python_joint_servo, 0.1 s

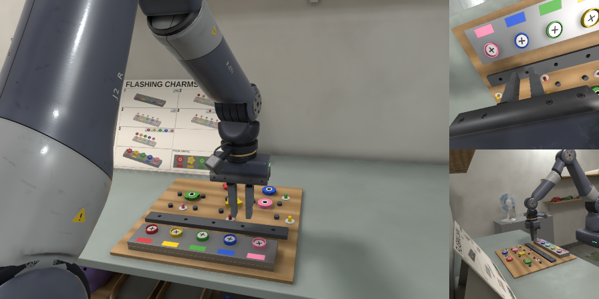R joints 11 40 91 0 49 -11, 495 -87 66, 0 0 -100, 0 100 0, 20. Torso joints 498. Base. Camera -50 -216 417, 90 26 -36, 26 -96 -5
arm.servo_j([0.196, 0.693, 1.593, -0.003, 0.858, -0.190])
arm.gripper.move(0.020)
torso.move(0.498)
base.move(0.000, 0.000, 0.000)

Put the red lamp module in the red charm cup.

arm.servo_j([0.130, 0.745, 1.500, 0.004, 0.890, -0.129])
arm.gripper.move(0.017)
